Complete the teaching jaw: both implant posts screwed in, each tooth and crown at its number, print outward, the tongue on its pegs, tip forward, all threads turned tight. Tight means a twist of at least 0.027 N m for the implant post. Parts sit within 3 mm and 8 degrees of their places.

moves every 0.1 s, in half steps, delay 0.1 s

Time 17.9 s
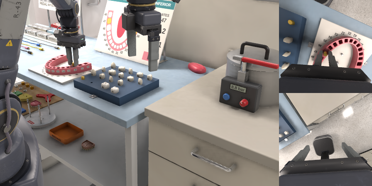C525 R500565435500600500541500409110e457485373 L430614568500600500410500545013e418509505

hold
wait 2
L497498499500546500500
L497500499500592500500
L497500499500618500500
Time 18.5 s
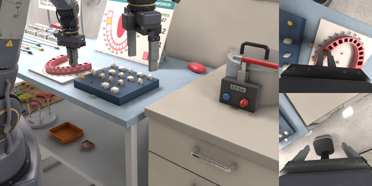C525 R501565435500600501541501409110e457485373 L430614568500600500416500554012e417509506

L497500499500618500500
L499500498500616500500
L499500498500618500500
L499500498500616500500
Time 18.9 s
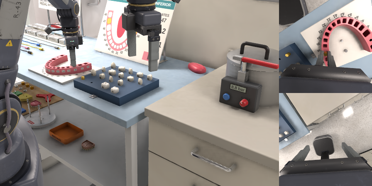C525 R500565435500600501541501409110e457485373 L430614568500600500483500599012e410507509

L499500498500618500500
L499498496500616500500
L499498496500618500500
L499498496500618500500
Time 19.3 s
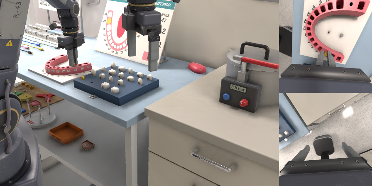C525 R500565435500600500541501409110e457485373 L430614568500600500561500579012e403506512

L499498496500616500500
L499498496500616500500
L499498496498616501500
L497498497498618501500
